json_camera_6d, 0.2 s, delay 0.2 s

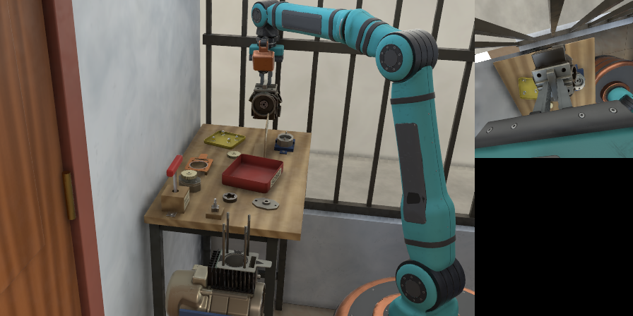R 97 -263 1790, 0 90 43, 99 7 -15, 14. Base. Camera 712, 3 -91 -42
{"arm": {"position": [0.097, -0.263, 1.790], "rotation": [0.165, -0.422, 0.892, 0.986, 0.068, -0.150], "gripper": 0.014}, "base": [0.000, 0.000, 0.000]}

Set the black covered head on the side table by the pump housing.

{"arm": {"position": [0.096, -0.204, 1.817], "rotation": [0.164, -0.413, 0.896, 0.986, 0.059, -0.154], "gripper": 0.000}, "base": [0.000, 0.000, 0.000]}
